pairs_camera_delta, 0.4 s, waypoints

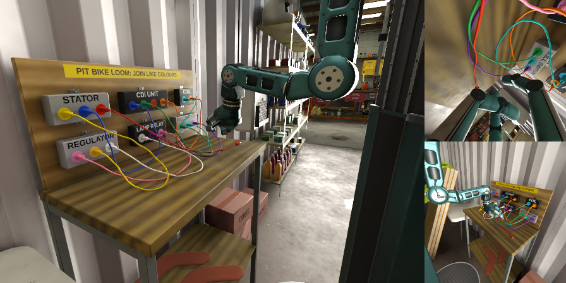R 28 -39 811, -23 42 88, -20 -90 38, 35, tips 0 30 107, 20 12 152, -20 12 153. Base. Camera 267, -2 -96 -27

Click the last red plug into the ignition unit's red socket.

position x=+79 y=+41 z=+103 rotation rx=+0.7 ry=+13.0 rz=+3.3 grip=-1 thumb thumb_x=+0 thumb_y=+0 thumb_z=+0 index index_x=+0 index_y=+0 index_z=+0 middle middle_x=+0 middle_y=+0 middle_z=+0 | base forward=+0 left=+0 turn_left=+0.0
